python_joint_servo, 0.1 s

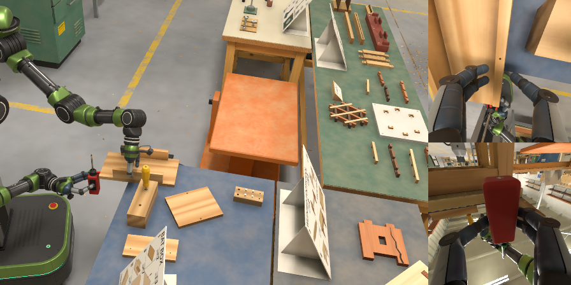R joints -49 -30 103 -98 -94 20, 405 -178 734, 99 -3 14, 4 100 -5, 35, tips 0 -23 142, 12 29 148, -12 29 147. L joints -39 54 58 30 -96 123, 578 -240 855, 3 12 -99, -25 -96 -12, 36, tips 0 27 145, 12 -27 146, -12 -25 147. Torso joints 438. Base. Camera 554 -1557 2108, 20 74 -64, 98 -18 9
right.servo_j([-0.853, -0.523, 1.792, -1.707, -1.634, 0.349])
right.gripper.move(0.035)
right.move_thumb(0.000, -0.023, 0.142)
right.move_index(0.012, 0.029, 0.148)
right.move_middle(-0.012, 0.029, 0.147)
left.servo_j([-0.689, 0.946, 1.017, 0.521, -1.675, 2.139])
left.gripper.move(0.036)
left.move_thumb(0.000, 0.027, 0.145)
left.move_index(0.012, -0.027, 0.146)
left.move_middle(-0.012, -0.025, 0.147)
torso.move(0.438)
base.move(0.000, 0.000, 0.000)

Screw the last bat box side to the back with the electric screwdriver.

right.servo_j([-0.853, -0.524, 1.793, -1.707, -1.634, 0.348])
right.gripper.move(0.020)
right.move_thumb(0.000, 0.009, 0.125)
right.move_index(0.012, -0.001, 0.137)
right.move_middle(-0.012, 0.000, 0.138)
left.servo_j([-0.687, 0.926, 1.012, 0.517, -1.652, 2.125])
left.move_middle(-0.012, -0.026, 0.146)
